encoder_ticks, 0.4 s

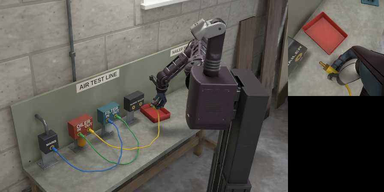R joints 65 108 -111 115 -117 44 -15, 230 -481 156, 56 23 -80, -61 -54 -58, 11, tips 13 27 105, 17 50 107, 3 51 105, -11 45 103, -23 45 91. Torso joints 808. Base. Camera 347 1103 1096, -3 -87 -48, -100 2 3
2786,3279,782,3356,715,2549,1882,11,13,27,105,17,50,107,3,51,105,-11,45,103,-23,45,91,808,0,0,2048

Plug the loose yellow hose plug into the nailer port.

2769,3246,754,3289,773,2433,1750,0,15,48,97,17,36,102,3,48,103,-11,42,102,-23,45,91,808,0,0,2048
